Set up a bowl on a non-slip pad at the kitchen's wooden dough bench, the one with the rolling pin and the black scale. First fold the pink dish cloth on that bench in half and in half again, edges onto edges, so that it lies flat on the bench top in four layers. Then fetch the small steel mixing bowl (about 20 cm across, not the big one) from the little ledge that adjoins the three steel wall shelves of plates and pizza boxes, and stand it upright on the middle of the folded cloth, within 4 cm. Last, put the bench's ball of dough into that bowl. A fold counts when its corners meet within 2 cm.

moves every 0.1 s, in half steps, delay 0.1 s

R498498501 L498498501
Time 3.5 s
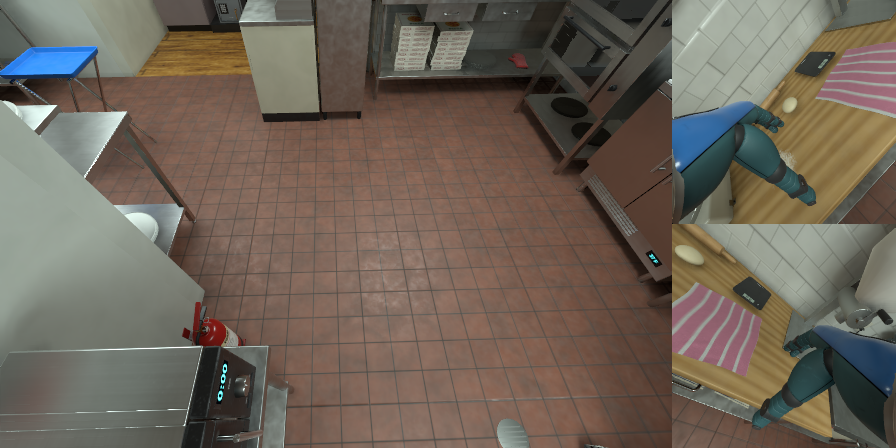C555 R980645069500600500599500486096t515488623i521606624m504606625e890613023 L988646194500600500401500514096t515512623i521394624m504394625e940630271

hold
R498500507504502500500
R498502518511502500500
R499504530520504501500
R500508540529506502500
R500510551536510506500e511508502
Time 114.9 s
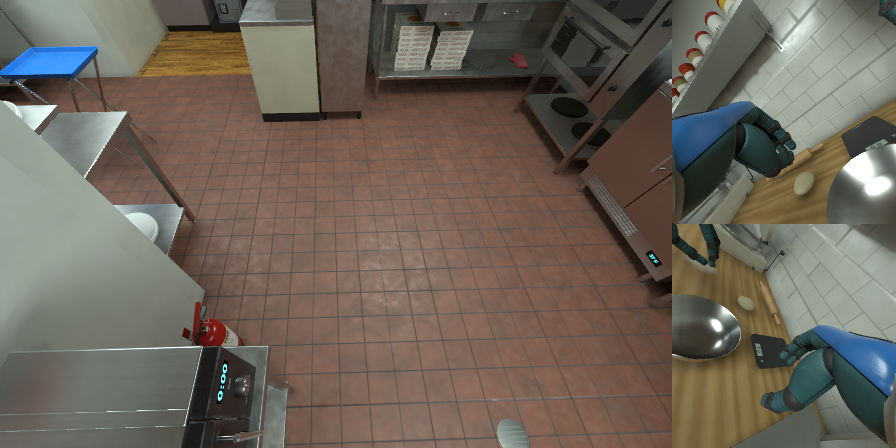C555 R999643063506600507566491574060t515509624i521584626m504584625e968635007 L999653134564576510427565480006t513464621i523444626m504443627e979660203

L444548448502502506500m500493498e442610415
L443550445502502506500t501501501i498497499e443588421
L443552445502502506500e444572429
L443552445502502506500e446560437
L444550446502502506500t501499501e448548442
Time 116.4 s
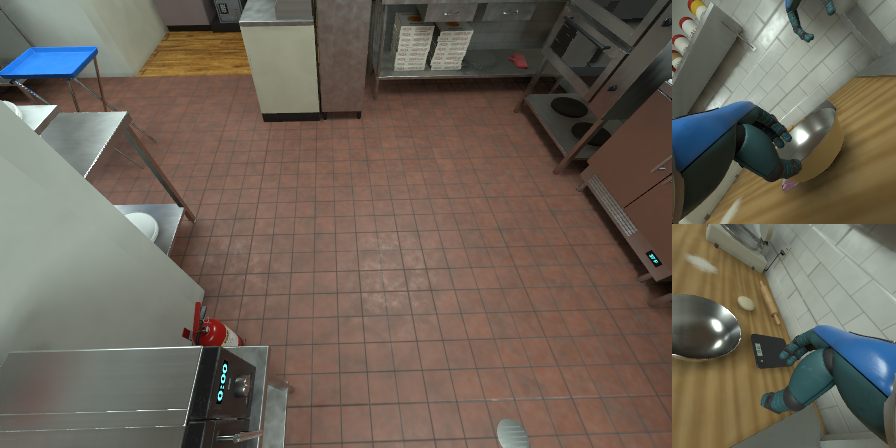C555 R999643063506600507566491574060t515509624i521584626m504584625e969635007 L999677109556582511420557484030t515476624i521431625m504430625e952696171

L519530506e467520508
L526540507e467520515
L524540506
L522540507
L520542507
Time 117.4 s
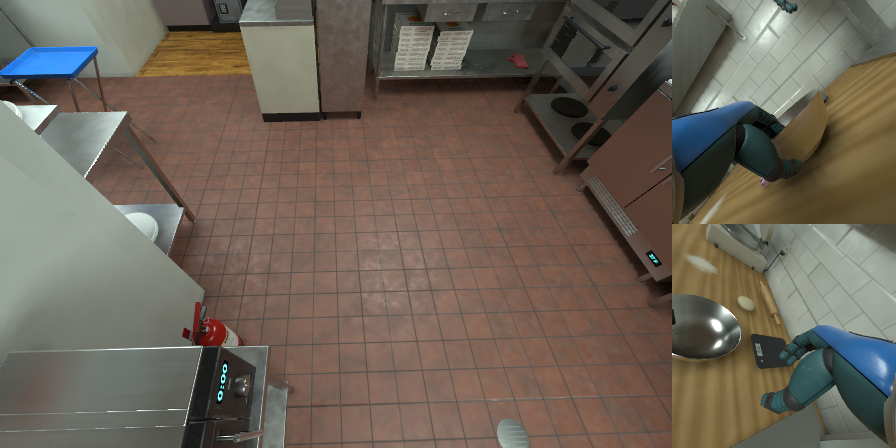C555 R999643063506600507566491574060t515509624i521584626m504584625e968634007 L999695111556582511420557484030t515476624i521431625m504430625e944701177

L515528505e515494518
L508514504
hold
hold
hold
Lt500496500i500505500m500505500
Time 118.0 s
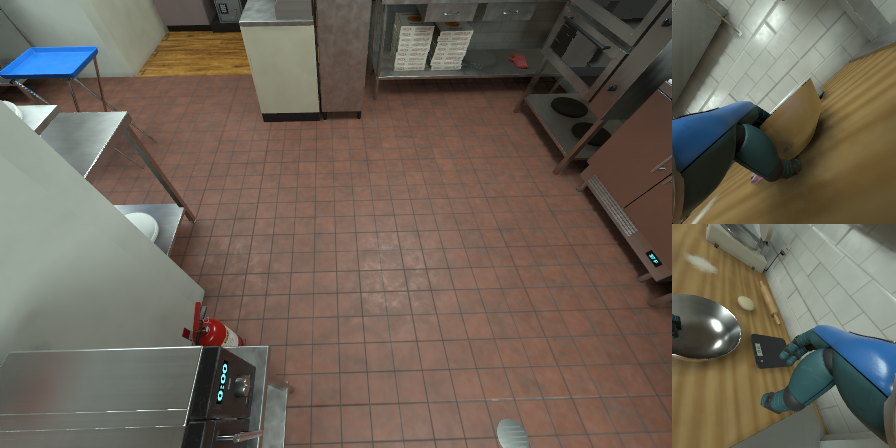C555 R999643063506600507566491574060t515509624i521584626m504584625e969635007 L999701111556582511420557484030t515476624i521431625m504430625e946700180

hold
Li500505500m500505500
Lt500497500i500506500m500505500
Lt500497500i500505500m500505500
Lt500497500i500506500m500505500
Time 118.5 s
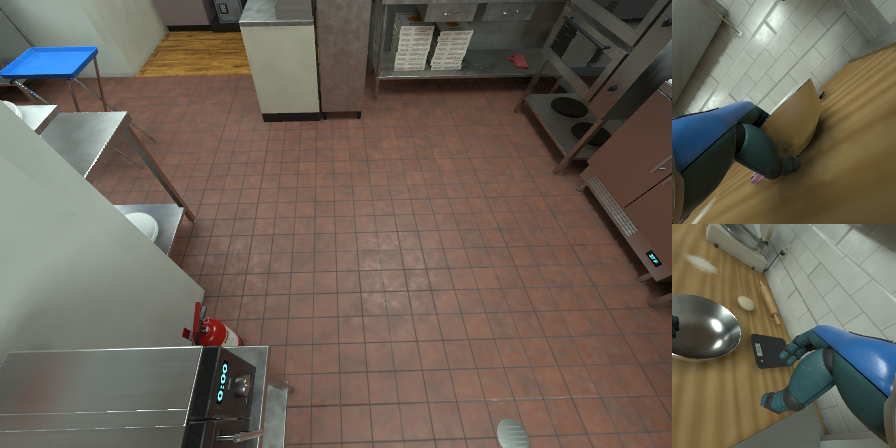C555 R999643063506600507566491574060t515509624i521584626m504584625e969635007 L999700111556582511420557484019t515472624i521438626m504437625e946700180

Lt500497500i500506500m500505500
Lt500497500i500506500m500505500
Lt500496500i500506500m500505500
Lt500496500i500506500m500505500
Lt499496500i500502499m500505500
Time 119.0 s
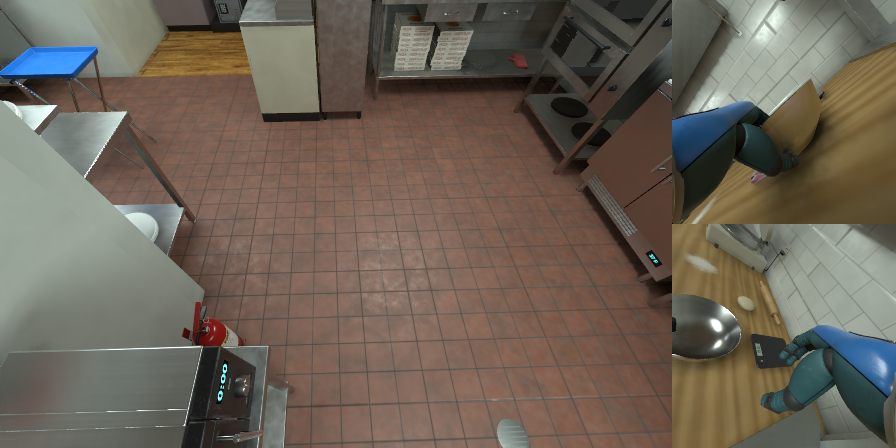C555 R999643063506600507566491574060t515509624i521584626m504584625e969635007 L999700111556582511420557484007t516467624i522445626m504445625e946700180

Lt499496500i500500499m500504500
Lt500496500i499500499
Lt501493498i499508497m500502499
Lt503479492i498517493m500506496
Lt504467483i497525487m501511493
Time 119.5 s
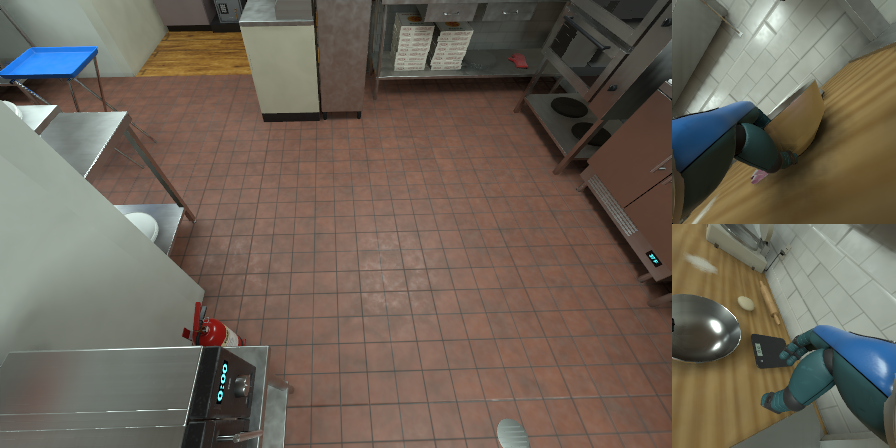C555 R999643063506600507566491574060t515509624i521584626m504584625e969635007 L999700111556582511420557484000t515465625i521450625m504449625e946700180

Lt505463481i497525487
Lt505462480m500511494
Lt505463480i496525486
hold
hold
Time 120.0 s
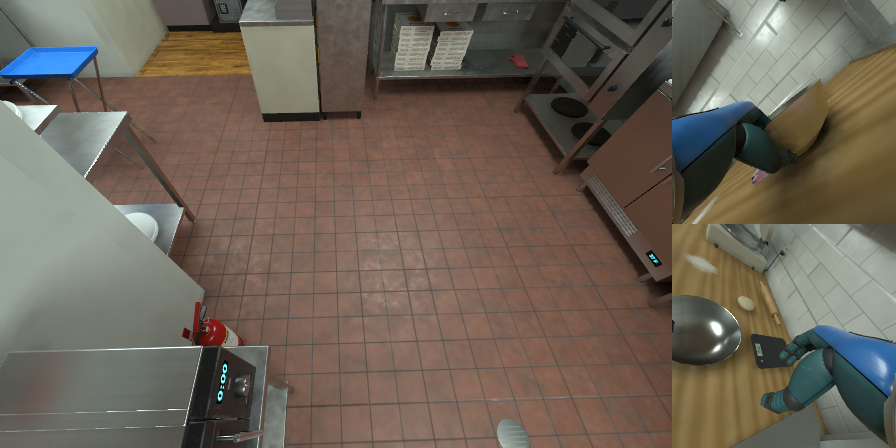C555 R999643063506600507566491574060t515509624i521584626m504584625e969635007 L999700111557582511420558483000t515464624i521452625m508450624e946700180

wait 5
L499494503502500499500
L498482507502500495500
L500470513503500490500t506463480i496524487m497512494
L503462520502500489500
L507464529502500489500
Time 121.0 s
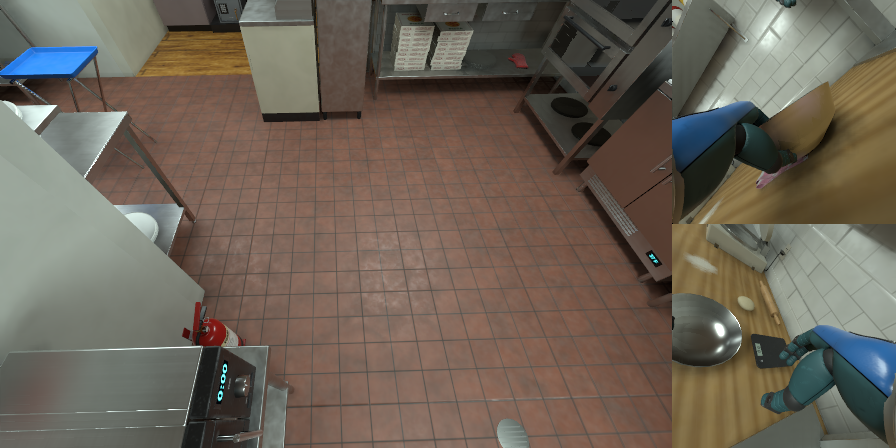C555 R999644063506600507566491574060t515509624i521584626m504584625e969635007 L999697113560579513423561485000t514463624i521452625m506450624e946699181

L508470538500500489500
L510476543501500491500t509463480i496522488m501511494
L511480545501500491500e504492544
L510482543501500491500e505490543
L508484540501500491500
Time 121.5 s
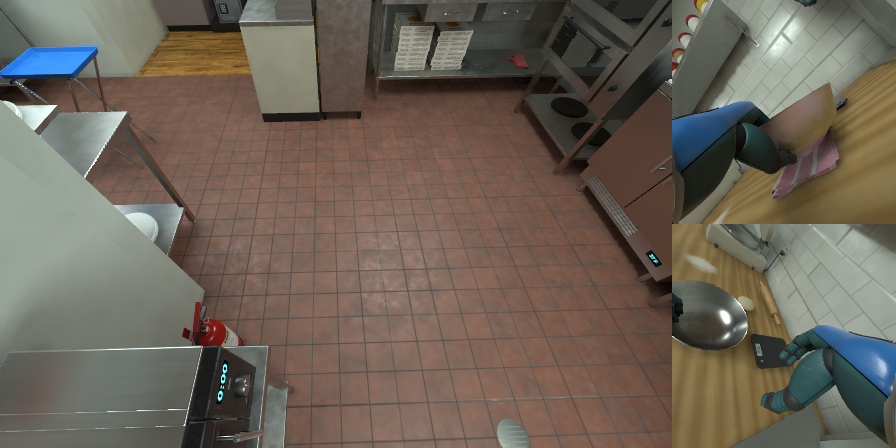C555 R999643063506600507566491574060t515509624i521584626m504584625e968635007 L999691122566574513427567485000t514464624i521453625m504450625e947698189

L507488529502500493500
L502492516
hold
hold
L500508504494500500500t510462479i496521488
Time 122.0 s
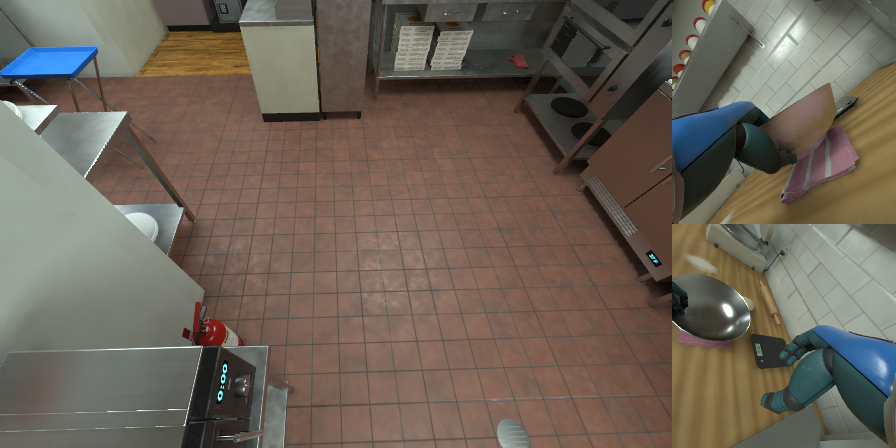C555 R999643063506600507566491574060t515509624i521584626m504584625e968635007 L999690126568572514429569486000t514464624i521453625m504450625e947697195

L502520510488500502500
L500528513488500502500
L500526511490500502500
L498526505494500500500
L499522503
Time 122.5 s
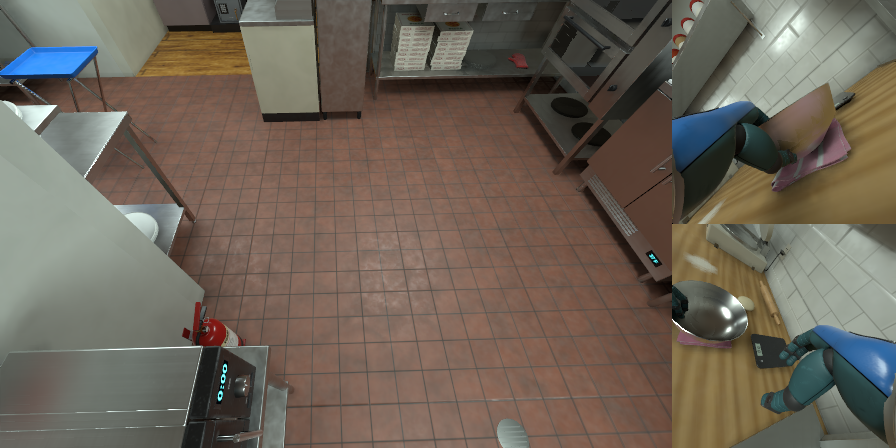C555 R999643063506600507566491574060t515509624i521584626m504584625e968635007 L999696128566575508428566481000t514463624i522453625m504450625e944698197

L498520501
L498518501
L497510503
Le504496505
hold
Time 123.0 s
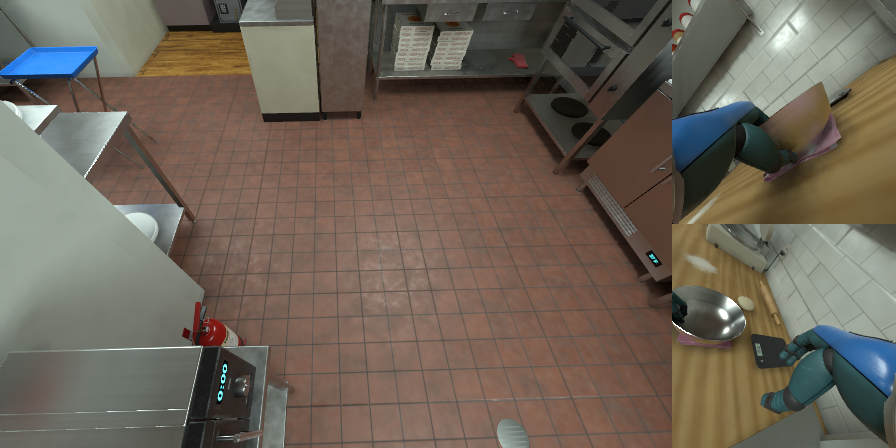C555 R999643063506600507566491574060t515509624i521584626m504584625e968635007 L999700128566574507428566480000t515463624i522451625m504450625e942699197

hold
hold
hold
L498500501t504479492i498512495m500505497
Lt499500500i500501500m500501500
Lt500502500i500498500m500498500
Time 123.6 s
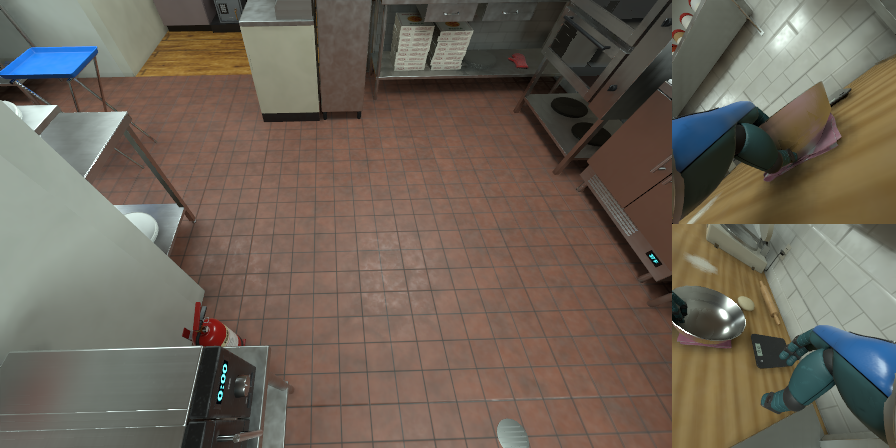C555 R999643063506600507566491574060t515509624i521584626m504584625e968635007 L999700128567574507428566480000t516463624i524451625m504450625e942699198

Lt500504500i499496500m500496500
Lt500509499i499487499m500485501
Lt500514500i500479500m500479501
L499496503498500501500t500508500i498480498m500485500
Lt500503500i499491500m500494499
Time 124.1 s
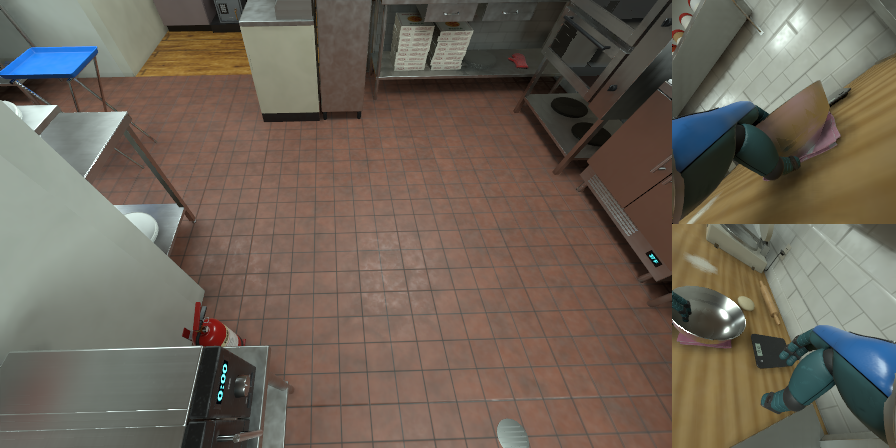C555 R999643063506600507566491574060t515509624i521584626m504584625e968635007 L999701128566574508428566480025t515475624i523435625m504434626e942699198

Lt500499500i499500500
Lm500501500
hold
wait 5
L494492500501500502500
L489480500
